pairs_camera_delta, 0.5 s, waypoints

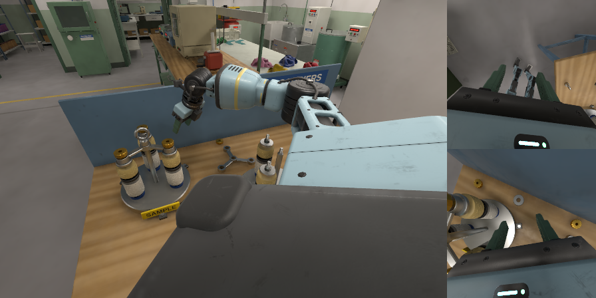R -158 -88 755, -40 55 73, 52 -52 68, 59. L -386 322 9, -1 79 61, 11 -61 79, 64. Base. Head -66 38. Camera 577, 0 -79 -61

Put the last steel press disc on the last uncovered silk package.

R: position x=-81 y=+16 z=+50 rotation rx=+4.4 ry=+1.1 rz=+8.4 | L: position x=+0 y=+0 z=+0 | base forward=+0 left=+0 turn_left=+0.0
